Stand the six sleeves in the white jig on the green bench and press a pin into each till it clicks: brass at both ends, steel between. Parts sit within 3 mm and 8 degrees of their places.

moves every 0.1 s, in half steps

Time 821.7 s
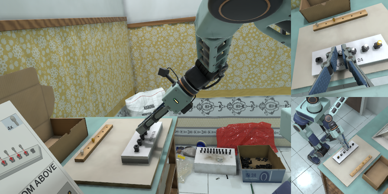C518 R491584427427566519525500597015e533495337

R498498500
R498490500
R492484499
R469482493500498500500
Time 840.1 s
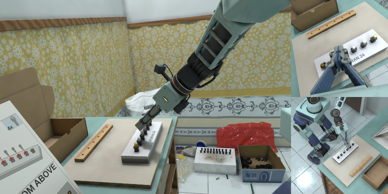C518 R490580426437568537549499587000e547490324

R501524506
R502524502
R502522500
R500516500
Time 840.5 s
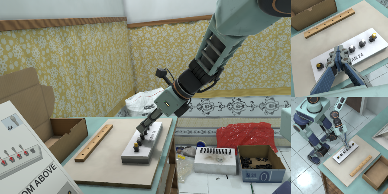C518 R490583427436567537549500587000e543494324

hold
hold
R500500500
R502488504
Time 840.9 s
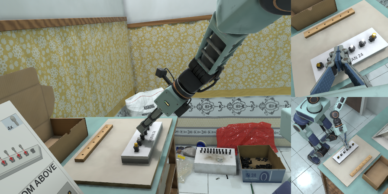C518 R490583427436568536549499587000e544493324

R505480529
R512480549
R510500543
R506518523
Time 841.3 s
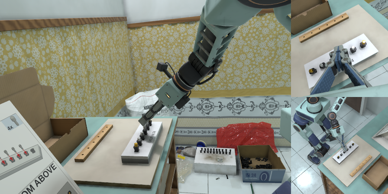C518 R492581435437568536549499587000e540490331

R503526508
R502524502
R502522500
hold
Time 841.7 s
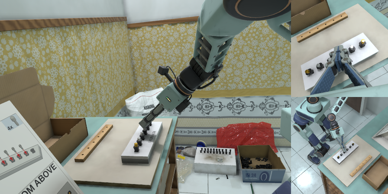C518 R492583436436567537549500587000e537494333

R502514498
hold
R500512498
R500500500
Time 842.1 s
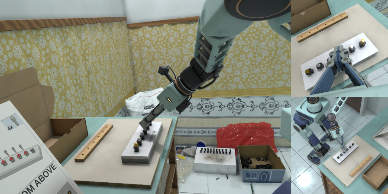C518 R493583436436567537549499587000e537494332

R502488504
R507480529e492486523
R514480549e476494544
R510500543
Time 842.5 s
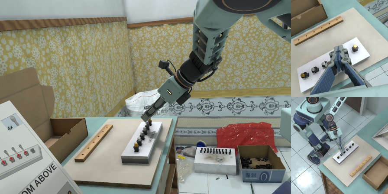C518 R494580443437568536549499587000e535492337

R504518522500500502500
R501526508
R502524502
R502522498
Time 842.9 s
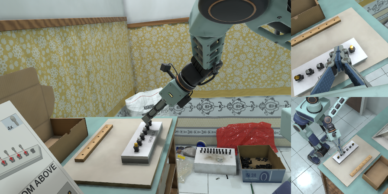C518 R495583445436567537549500587000e531495341

hold
hold
hold
R500500500
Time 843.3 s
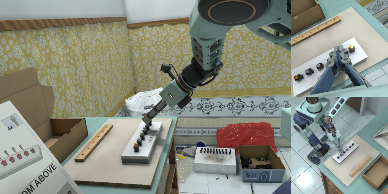C518 R495583445435567537549500587000e531495341

R502488504
R505480529
R512480549
R510500543
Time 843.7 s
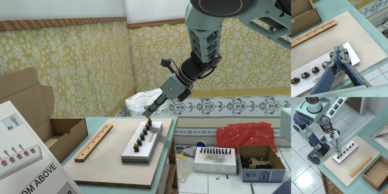C518 R497580452436568537550500587000e530492347

R506518523
R503524508
R504524502
R502522498
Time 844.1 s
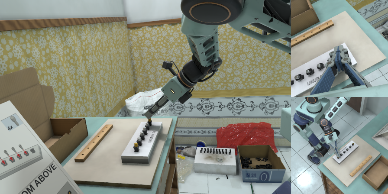C518 R497583453435567537549500587000e527495351

hold
hold
hold
R500502500
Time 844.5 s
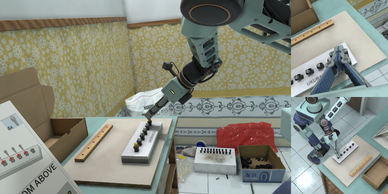C518 R497583453436567537549500587000e527495351

R500484500e509490493
R500454496
R501426486500500498540
R505414468498500496540e569430454
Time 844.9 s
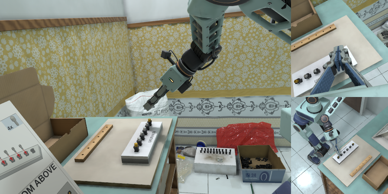C518 R497572451437569536549499587004e532488347

R504414452496500496540e582436439
R505424442496500496540e584450433
R507436442496500496540e578466435
R504456456498500496540
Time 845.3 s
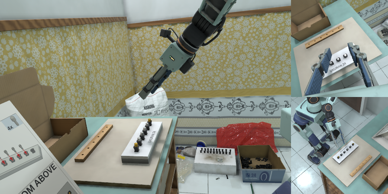C518 R499556439439571535549500587058e550477334

R503474472498500498540
R499488486500500500540
R500498496500500500540
R498500500500500500532
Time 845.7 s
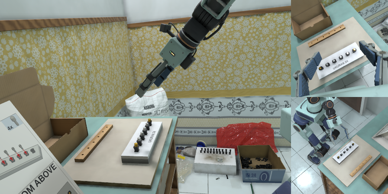C518 R499554437440572535550500587115e555476330

hold
hold
hold
hold
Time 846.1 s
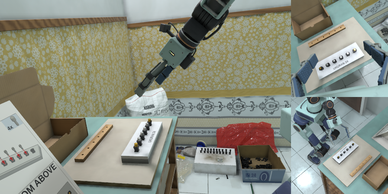C518 R499554437440572535550500587125e555476330

hold
hold
hold
hold
